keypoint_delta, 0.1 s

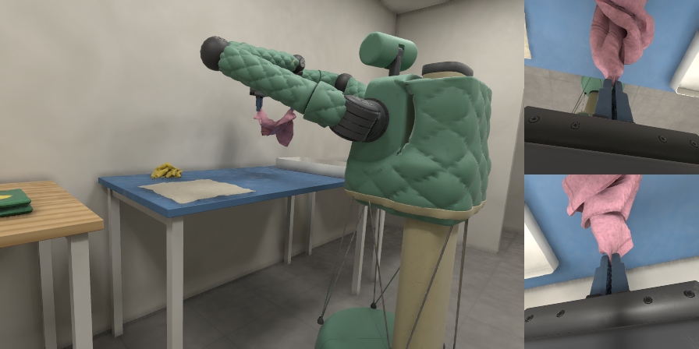R -23 -129 1693, 0 100 0, -72 0 -69, 3. L 151 -129 1499, 0 100 0, 74 0 67, 3. Base. Camera 1040, 1 14 99, 100 -4 0

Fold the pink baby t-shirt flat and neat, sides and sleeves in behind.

R494483500497499498504499504 L504482500497501498504501503 B500500500
